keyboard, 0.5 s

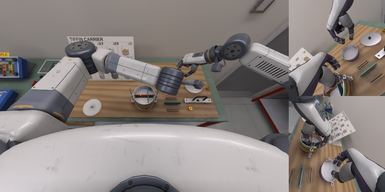R 211 412 347, -4 100 -1, -83 -3 55, 20, tips 15 29 124, 24 65 125, 6 64 125, -10 40 66, -22 39 60. L 102 433 272, 0 100 0, -12 0 -99, 24, tips 15 -27 124, 24 -66 125, 7 -66 125, -10 -40 66, -21 -39 60. Base. Head 0 63. Camera 648, 0 89 45, 100 0 0

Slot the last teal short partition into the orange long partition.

R> d43 f1 w10 e8 l1 x1 L> d54 f100 s11 q6
